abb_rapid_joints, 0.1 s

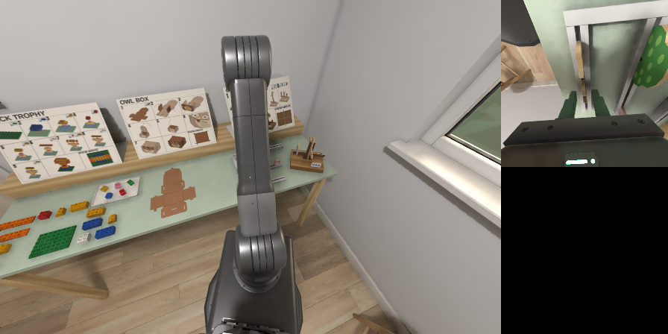R joints -13 43 122 -67 24 142, 452 -19 45, 16 -34 -93, 90 43 0, 30. Torso joints 420. Base. Camera -89 8 711, 68 7 -73, 10 -100 0
MoveAbsJ [-13.2,43.2,122.1,-67.0,23.8,142.2], vmax, fine, tool0;
g_MoveTo 29.6;
Set_torso [420.0];
Set_base [0.0,0.0,0.0];

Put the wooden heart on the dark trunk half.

MoveAbsJ [-12.8,43.7,122.2,-68.7,23.4,143.7], vmax, fine, tool0;
Set_base [0.0,0.1,0.0];
